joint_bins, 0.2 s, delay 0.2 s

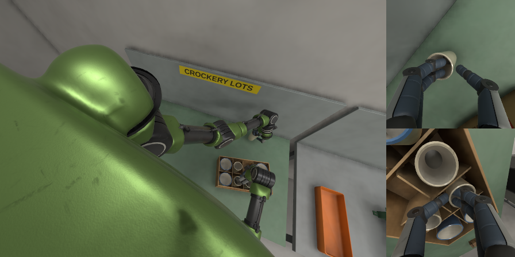R joints -23 -13 113 -1 -74 -159, 359 -74 90, -28 12 -95, -96 -9 27, 2, tips 0 -10 144, 12 8 147, -12 9 146. L joints -17 39 43 28 -79 75, 676 11 88, 22 14 -96, -39 -89 -22, 19, tips 0 19 146, 12 -17 146, -12 -18 146. Torso joints 793. Base. Camera 79 46 921, 33 34 -88, 72 -70 0

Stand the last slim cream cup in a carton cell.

126 127 126 126 131 131 0 128 128 128 128 128 128 128 128 128 128 128 128 128 128 128 39 128 128 128 128 128 128 128 128 128 128 128 128 128
